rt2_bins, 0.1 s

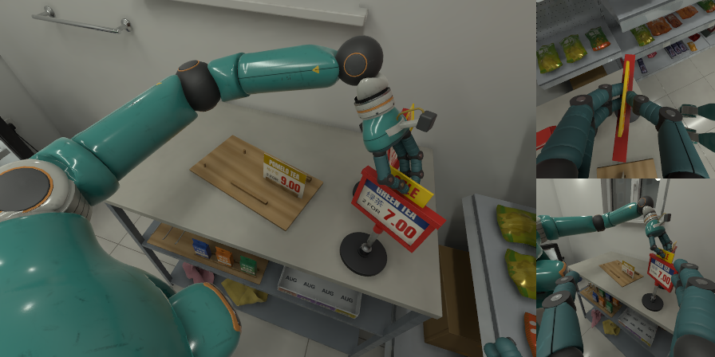R 321 -195 1169, 33 94 -7, 94 -33 8, 126, tips 0 -75 146, 12 74 147, -12 74 147. L 561 -6 1111, 13 -63 -77, -99 -13 -7, 0, tips 0 6 144, 12 -7 146, -12 -8 146. Base. Camera 177 -114 1487, 38 53 -76, 82 -57 1

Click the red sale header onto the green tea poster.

0 128 128 128 128 128 128 0 128 128 128 128 128 128 128 128 128 128 128 129 128 128 128 255 128 128 128 128 128 128 128 128 128 128 128 128
